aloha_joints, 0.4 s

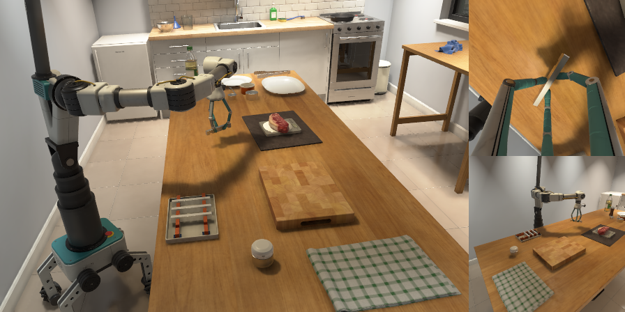R joints 101 57 -93 82 -88 91 -57, 607 -326 81, 1 1 -100, -13 -99 -1, 25, tips 0 -5 198, 21 14 199, -21 14 200. Torso joints 260. Base. Camera -413 -1569 783, 59 66 -47, 73 -68 -4
[1.771, 0.989, -1.618, 1.430, -1.534, 1.586, -0.997, 0.14, 0.000, -0.005, 0.198, 0.021, 0.014, 0.199, -0.021, 0.014, 0.200, 0.260, 0.000, 0.000, 0.000]

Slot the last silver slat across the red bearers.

[1.791, 1.313, -1.592, 1.677, -1.543, 1.634, -0.965, 0.06, 0.000, 0.010, 0.192, 0.014, 0.001, 0.196, -0.014, 0.002, 0.197, 0.260, 0.000, 0.000, 0.000]
